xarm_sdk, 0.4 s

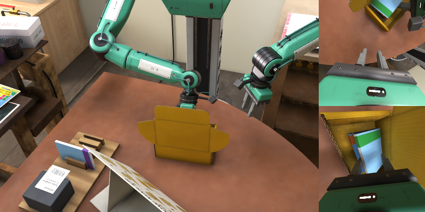R 578 68 75, 53 4 -85, 85 6 53, 55. L 532 282 202, 2 -17 -99, -83 -56 8, 32. Base. Camera 1429 283 1011, -70 -26 -67, -29 96 -7
right.set_servo_cartesian([577.7, 67.9, 74.9, 148.0, 0.2, 94.2])
right.set_gripper_position(428)
left.set_servo_cartesian([531.7, 281.9, 201.6, 175.5, -8.5, -55.5])
left.set_gripper_position(247)
base.move(0.0, 0.0, 0.0)

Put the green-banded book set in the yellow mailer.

right.set_servo_cartesian([580.9, 67.2, 56.8, 163.7, 0.1, 94.2])
right.set_gripper_position(617)
base.move(0.1, -0.1, 0.0)
